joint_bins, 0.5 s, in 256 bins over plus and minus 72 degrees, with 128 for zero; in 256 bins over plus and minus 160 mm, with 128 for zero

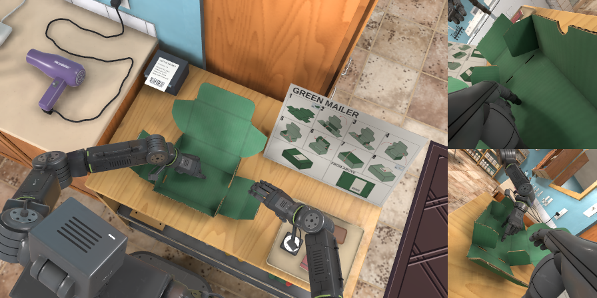R joints 23 69 -41 101 120 -50 -77, 438 -257 912, 11 27 -96, 23 93 29, 81, tips 13 -28 93, 17 106 93, 4 106 94, -10 107 91, -25 102 74. L joints 38 27 -65 88 62 -49 -38, 466 10 792, 11 0 -99, -15 99 -1, 57, tips 13 10 103, 13 -84 105, 5 -37 62, -8 -34 55, -18 -33 50. Torso joints 773. Base. Camera 86 -252 2230, 33 13 -94, 41 -91 2

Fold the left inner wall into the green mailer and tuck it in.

131 124 124 129 128 137 163 255 128 132 130 128 125 130 128 126 129 128 128 128 128 128 128 128 128 128 128 128 128 128 134 128 128 128 128 128 128 128 128 128 128 128 128 128 128 128 128 128 128 128
